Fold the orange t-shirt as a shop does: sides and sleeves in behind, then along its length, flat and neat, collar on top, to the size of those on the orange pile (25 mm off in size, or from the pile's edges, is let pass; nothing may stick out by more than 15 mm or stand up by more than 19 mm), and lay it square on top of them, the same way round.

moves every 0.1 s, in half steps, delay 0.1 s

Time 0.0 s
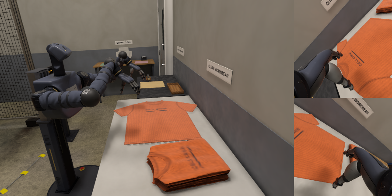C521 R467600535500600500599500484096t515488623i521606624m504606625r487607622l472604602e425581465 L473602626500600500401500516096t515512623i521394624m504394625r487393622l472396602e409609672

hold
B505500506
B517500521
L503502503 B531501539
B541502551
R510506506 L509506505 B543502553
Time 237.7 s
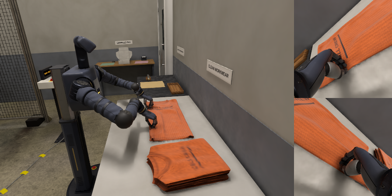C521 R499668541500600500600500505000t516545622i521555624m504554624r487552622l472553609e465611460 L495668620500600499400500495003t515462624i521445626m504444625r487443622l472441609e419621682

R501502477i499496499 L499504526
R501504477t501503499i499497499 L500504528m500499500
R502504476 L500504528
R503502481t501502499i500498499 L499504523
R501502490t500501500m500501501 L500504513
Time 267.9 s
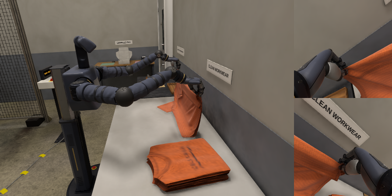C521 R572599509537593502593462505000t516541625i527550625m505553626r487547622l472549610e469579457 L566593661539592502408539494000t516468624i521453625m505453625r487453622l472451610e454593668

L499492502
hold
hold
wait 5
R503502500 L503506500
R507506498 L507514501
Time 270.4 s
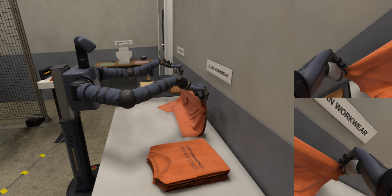C521 R579609509539592502592461505000t516541625i527551625m505553626r487547622l472549610e471584460 L572609662539592502408539495000t516468624i521453625m505453625r487453622l472451610e455600665

R476520498500500506500 L474518499499500504500e479506522
R471518497499500504500 L472518500500500506500
R469516497499500504500 L469516500500500506500
R466514497500500506500 L464514499500502506500
R464514499500500506500 L464514499499502504500
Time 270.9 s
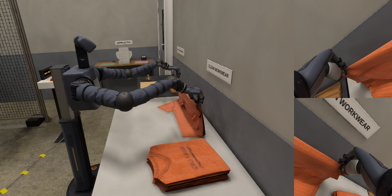C521 R572614508535594502594465505000t516541625i527551625m505553626r487547622l472549610e469585456 L565614661535594502407535495000t516468624i521453625m505453625r487453622l472451610e450602670

R466514497499500504500 L464514499499500504500
R466514497499500504500 L464514499499500504500
R466516497500500506500 L466514500500500506500
R470518498500498506500 L467518498500500506500
R473520498499500504500 L472520500499500504500
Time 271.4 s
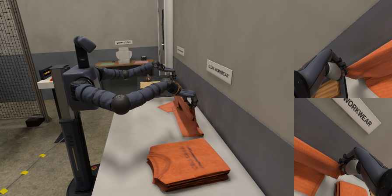C521 R562618508531595502595469505000t516541625i527551625m505553626r487547622l472549610e465587450 L555618661531595502405531495000t516468624i521453625m505453625r487453622l472451610e443605676

R474520499499500504500 L476520498499500504500
R479520498500500506500 L477520499500500506500
R481518497 L480520499
R483516499500500503500 L483518501499500504500
R486514498 L487514500
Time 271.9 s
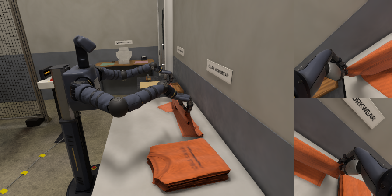C521 R555624507527596502596473505000t516541625i527551625m505553626r487547622l472549610e462588447 L548624660527596502404527495000t516468624i521453625m505453625r487453622l472451610e437607679

R493508499499500502500 L492508501
hold
hold
L500498500
hold
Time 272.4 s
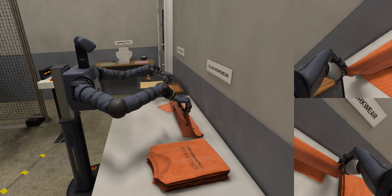C521 R554626507526597501596474505000t516541625i527551625m505553626r487547622l472549610e461589446 L546626660526597501404526495000t516468624i521453625m505453625r487453622l472451610e436607680

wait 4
R500494500 L503494500
R501486498 L503488500
R501480498501500498500 L504482501501500498500
R503478500 L506480500
R503476500500500497500 L507478501500500497500
